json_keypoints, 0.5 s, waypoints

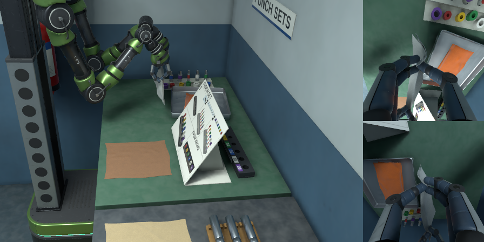R 508 -36 1022, 5 0 -100, -100 4 -5, 0, tips 0 -2 141, 12 9 144, -12 9 146. L 521 146 1021, 5 1 -100, 99 12 5, 0, tips 0 -3 141, 12 -15 145, -12 -15 145. Base. Camera 410 -1687 1798, 11 85 -52, 99 -10 4
{"right": {"points": [501.9, -35.3, 1142.3, 518.1, -36.2, 1023.0, 498.1, -35.3, 1021.9], "thumb": [0.0, -2.2, 141.4], "index": [11.5, 9.1, 144.0], "middle": [-11.5, 9.2, 145.6]}, "left": {"points": [514.3, 145.2, 1140.9, 530.5, 147.1, 1021.6, 510.7, 144.6, 1020.6], "thumb": [0.0, -3.4, 141.1], "index": [11.5, -15.3, 145.2], "middle": [-11.5, -14.6, 144.7]}, "base": [0.0, 0.0, 0.000]}

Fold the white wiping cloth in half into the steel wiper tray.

{"right": {"points": [570.1, -28.1, 1145.7, 591.1, -29.3, 1027.2, 571.2, -28.3, 1025.3], "thumb": [0.0, 11.6, 133.3], "index": [11.5, -0.4, 140.0], "middle": [-11.5, -6.0, 138.8]}, "left": {"points": [586.4, 153.4, 1145.6, 607.1, 155.5, 1027.0, 587.3, 153.3, 1025.1], "thumb": [0.0, -16.5, 132.9], "index": [11.5, -1.0, 139.8], "middle": [-11.5, -1.6, 139.5]}, "base": [-0.1, 0.0, 0.000]}
